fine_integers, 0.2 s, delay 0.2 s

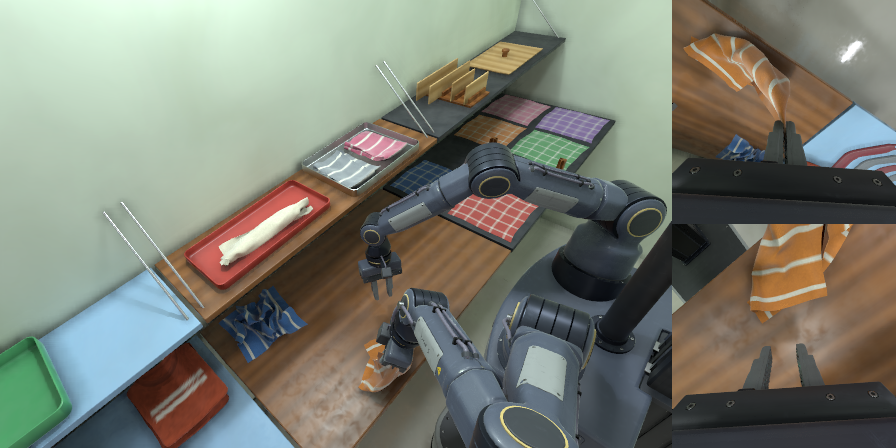R 463 162 117, -18 11 -98, 52 85 0, 29. L 302 351 222, 28 15 -95, -47 88 0, 2. Base. Camera 50 659 1013, 55 -48 -69, -72 -69 -10
46350,16220,11730,-7980,-28303,-844,2931,30154,35071,22210,-6872,27447,1142,194,0,0,0

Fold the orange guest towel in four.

43516,23339,7770,-6363,-29430,-437,2931,30141,35088,22205,-6883,27446,1135,0,0,15,2
